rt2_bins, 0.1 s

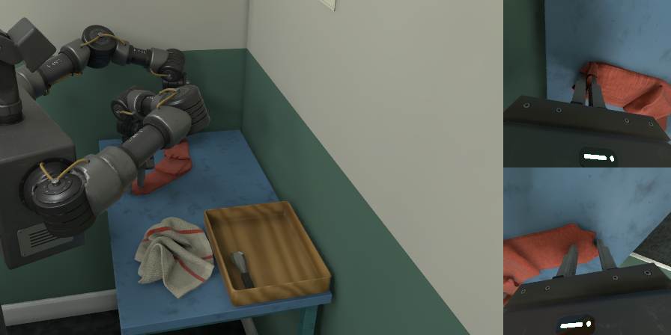R 396 120 14, 1 9 -100, -96 -26 -3, 36. L 647 308 15, -2 -6 -100, -35 -94 6, 7. Base. Camera -232 -1230 969, 53 67 -51, 80 -59 6

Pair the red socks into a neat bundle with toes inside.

0 128 128 128 128 128 128 172 128 128 128 128 128 128 238 128 128 128
